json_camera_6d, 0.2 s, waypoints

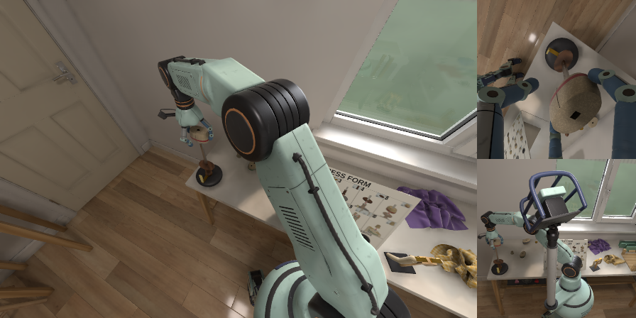R -172 -87 655, 1 61 79, 41 -72 56, 84, tips 0 -36 147, 51 27 149, -50 26 149. Base. Camera 790, 0 -61 -79
{"arm": {"position": [-0.172, -0.087, 0.655], "rotation": [-0.911, -0.322, 0.259, 0.413, -0.720, 0.557], "gripper": 0.084, "thumb": [0.000, -0.036, 0.147], "index": [0.051, 0.027, 0.149], "middle": [-0.050, 0.026, 0.149]}, "base": [0.000, 0.000, 0.000]}

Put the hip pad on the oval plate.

{"arm": {"position": [-0.176, -0.083, 0.659], "rotation": [-0.915, -0.316, 0.252, 0.404, -0.723, 0.560], "gripper": 0.069, "thumb": [0.000, -0.036, 0.147], "index": [0.041, 0.024, 0.149], "middle": [-0.040, 0.025, 0.149]}, "base": [0.000, 0.000, 0.000]}
